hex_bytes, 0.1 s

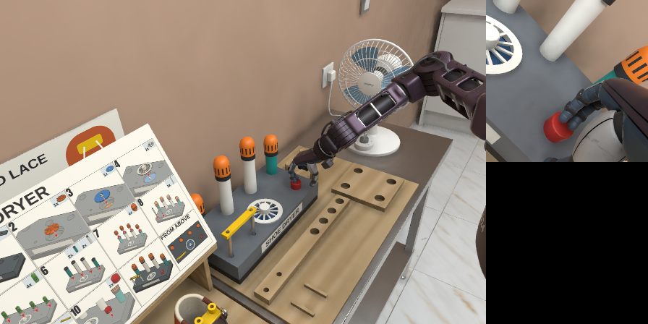R 123 686 871, -1 100 1, -85 -1 52, 38, tips 12 14 104, 19 64 105, 5 64 104, -8 34 55, -18 33 50. Base. Camera 794, -4 57 82, 100 8 0

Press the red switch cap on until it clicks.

7FF8027D980080080083A800800800800800800800800800800800800800800800800800800
